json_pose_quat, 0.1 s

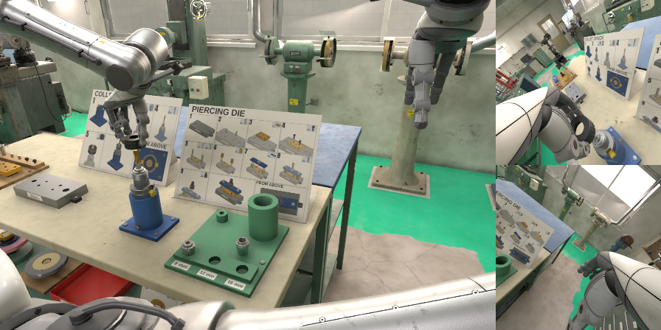R 544 -440 1250, 0 0 -100, 100 0 0, 104, tips 9 -10 133, 25 112 135, 7 113 135, -11 113 131. L 562 150 1112, 0 -1 -100, -18 -98 1, 43, tips 14 -20 134, 26 -79 135, 6 -79 135, -11 -47 60. Base. Camera -2 -413 1400, 81 38 -44, 41 -91 -3
{"right": {"position": [0.544, -0.440, 1.250], "rotation": [0.001, -0.707, -0.707, 0.000], "gripper": 0.104, "thumb": [0.009, -0.010, 0.133], "index": [0.025, 0.112, 0.135], "middle": [0.007, 0.113, 0.135], "ring": [-0.011, 0.113, 0.131]}, "left": {"position": [0.562, 0.150, 1.112], "rotation": [0.004, 0.996, -0.089, 0.000], "gripper": 0.043, "thumb": [0.014, -0.020, 0.134], "index": [0.026, -0.079, 0.135], "middle": [0.006, -0.079, 0.135], "ring": [-0.011, -0.047, 0.060]}, "base": [0.000, 0.000, 0.000]}

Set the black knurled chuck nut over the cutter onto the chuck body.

{"right": {"position": [0.545, -0.441, 1.250]}, "left": {"position": [0.563, 0.155, 1.088], "rotation": [-0.002, 0.996, -0.087, 0.001], "gripper": 0.028, "thumb": [0.015, -0.049, 0.127], "index": [0.024, -0.065, 0.132], "middle": [0.007, -0.065, 0.131], "ring": [-0.011, -0.046, 0.060]}}
